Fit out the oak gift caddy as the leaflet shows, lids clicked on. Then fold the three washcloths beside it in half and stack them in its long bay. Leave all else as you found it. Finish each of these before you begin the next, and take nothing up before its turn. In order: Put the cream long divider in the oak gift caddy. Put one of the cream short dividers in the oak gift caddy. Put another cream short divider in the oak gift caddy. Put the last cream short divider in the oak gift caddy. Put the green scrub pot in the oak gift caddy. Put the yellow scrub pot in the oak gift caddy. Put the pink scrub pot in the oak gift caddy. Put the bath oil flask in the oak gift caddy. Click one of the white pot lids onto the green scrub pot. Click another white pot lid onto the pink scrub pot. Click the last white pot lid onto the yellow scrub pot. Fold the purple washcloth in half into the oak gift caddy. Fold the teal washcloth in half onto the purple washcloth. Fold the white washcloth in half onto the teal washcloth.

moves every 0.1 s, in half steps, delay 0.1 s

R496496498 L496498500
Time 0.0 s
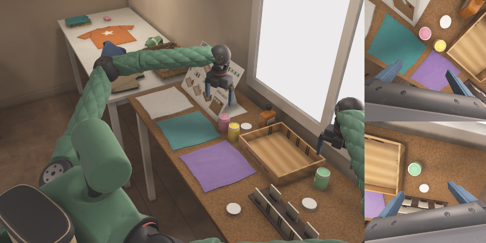C536 R631719481500600500576500435110e606682358 L535710575500600500576500435110e410673589

E510498
R497496501 E535494
L498496499 E569488
E600483
E619480
E617481
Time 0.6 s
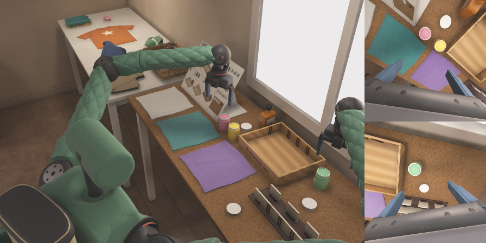C536 R631719481500600500576500435110e606682358 L535710575500600500576500435110e410673589

E596484
E561490
hold
hold
hold
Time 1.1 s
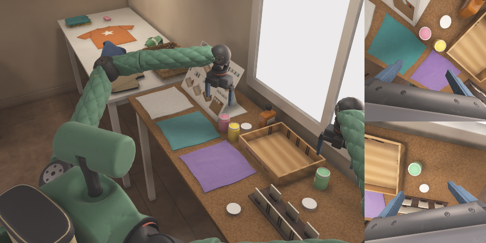C536 R631719481500600500576500435110e606682358 L535710575500600500576500435110e410673589

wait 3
E498500
E482501
E452504
E418506
E391508
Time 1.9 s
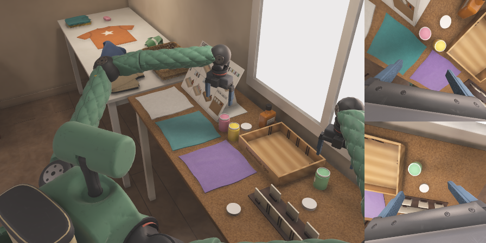C536 R631719481500600500576500435110e606682358 L535710575500600500576500435110e410673589

E383509
E394508
E423506
hold
hold
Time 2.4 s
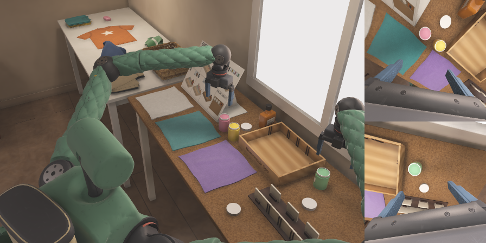C536 R631719481500600500576500435110e606682358 L535710575500600500576500435110e410673589

hold
hold
hold
hold
R494496499500498500497
R485500494500494500500
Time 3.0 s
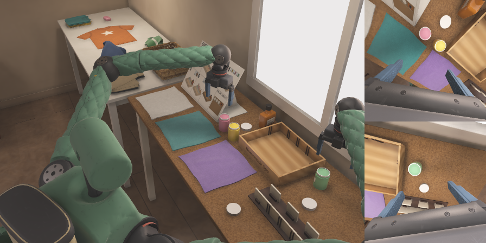C536 R631719481500600500576500435110e606682358 L535710575500600500576500435110e410673589

R473504487500488500490
R459508480500478500500
R446510473500470500492
R438512468500466500500
R434514466500462500493e497514473
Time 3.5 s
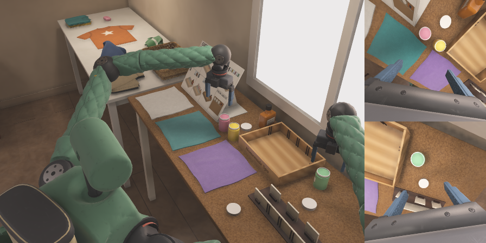C536 R622721477500600500586500450092e605684353 L535710575500600500576500435110e410673589

R434514466500462500500e496512475
R432514467500462500492e496514477
R430516466500462500500e497518476
R432516467500462500492e497516480
R432514465499462502500
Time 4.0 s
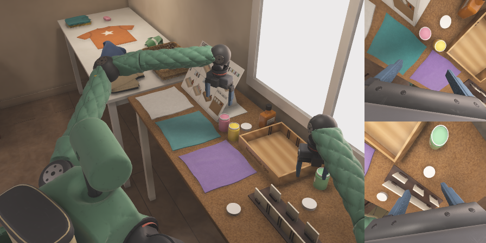C536 R605726468501600500598499482069e604688343 L535710575500600500576500435110e410673589

R432514465499462502492
R432516467500462500500
R432516467500462500492
R432516467500462500500
R434514466499462502495e495510484
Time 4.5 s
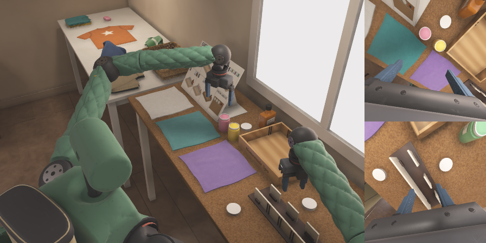C536 R588731459501600501599499516053e602694335 L535710575500600500576500435110e410673589

R438514468499466502500e495508488
R446510473500470500497e496506491
R458508481500478500500
R471504486500484500500
R483500493
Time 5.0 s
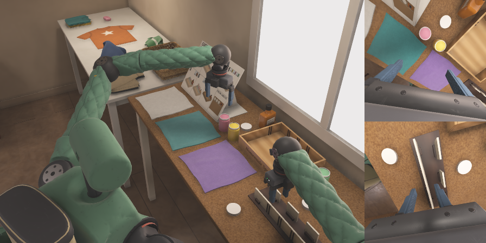C536 R575735452500600500591499541045e600696330 L535710575500600500576500435110e410673589

R493498496
hold
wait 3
R496494500
R495494502500498500500
R495494502
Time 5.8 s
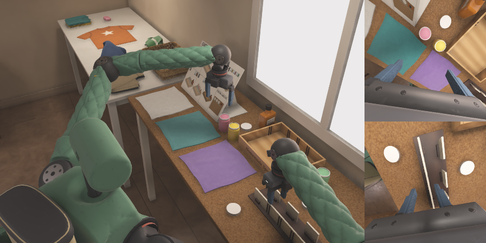C536 R574735452500600500590500543045e600697329 L535710575500600500576500435110e410673589

hold
hold
R502510496500502500495
R505526496498502499486
R508546493498502499500
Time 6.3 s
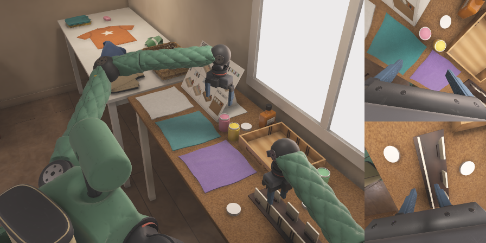C536 R574736452500600500590500543045e600697329 L535710575500600500576500435110e410673589

R510558494500502500493
R510558494500502500500
R505554496
R499544497e503506504 L496498500
R497536501
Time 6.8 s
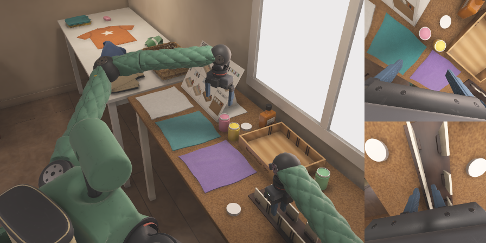C536 R577751450500600499591500542030e600703327 L535710575500600500576500435110e410673589

R497524501
R497518501
hold
R496500498
hold
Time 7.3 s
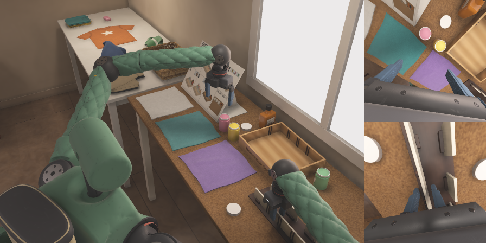C536 R577757450500600499591500542030e600704327 L535711575500600500576500435110e410673589

hold
R497498501500500500470
hold
hold
R498496499
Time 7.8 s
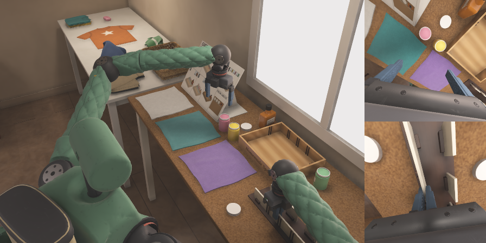C536 R577757450500600500591500542005e600704327 L535711575500600500576500435110e410673589

hold
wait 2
R497488501
R497478501
R496466500
R496456498
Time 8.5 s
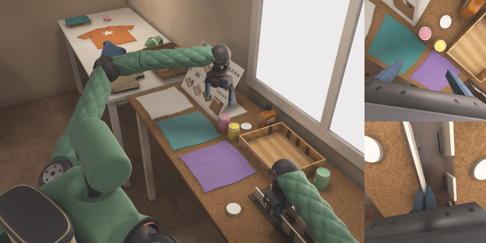C536 R577755450500600500591500542005e600703327 L535711575500600500576500435110e410673589

R498438499
R499424502500502500500
R499426511500506500500e505468523
R501438519500514500500
R501456523500524500500
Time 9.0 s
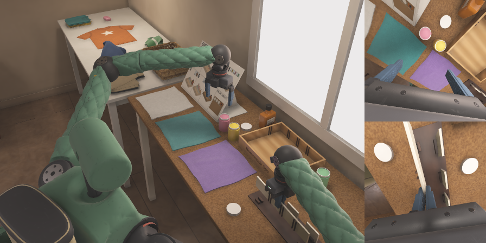C536 R577740451500600500591500541005e600699328 L535710575500600500576500435110e410673589

R501474523500534500500
R503486524500538500500
R503490527500538500500
R502492529500536500500
R501492530501538498500e509478537
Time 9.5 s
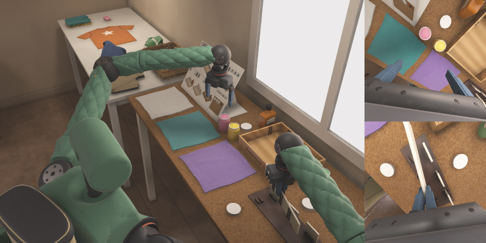C536 R578734457500600500599500513005e602694335 L535711575500600500576500435110e410673589

R503492531501538498500e508476539
R503492531501538498500
R502492529500538500500
R504492530500538500500
R503492531500536500500
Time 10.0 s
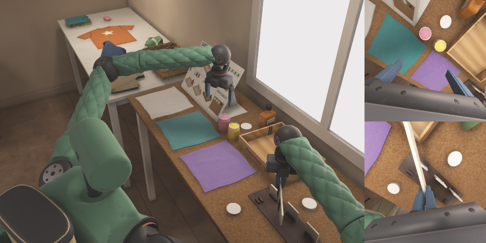C536 R580733466500600500598500478005e603689343 L535711575500600500576500435110e410673589

R502492533500538500500
R503492531503538499500e505480537
R501492530503538499500
R504492530500538500500
R503494531500538500500
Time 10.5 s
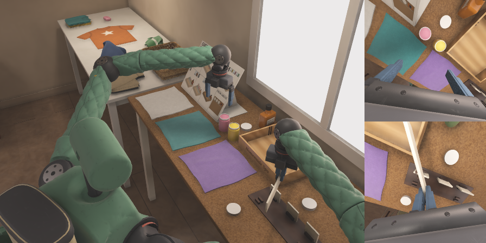C536 R581732474500600500585500447005e605684350 L535711575500600500576500435110e410673589

R503494531500538500500
R503492531501538498500
R503492531501538498500e503482540
R502494529500534500500e502482538
R501494519500522500500
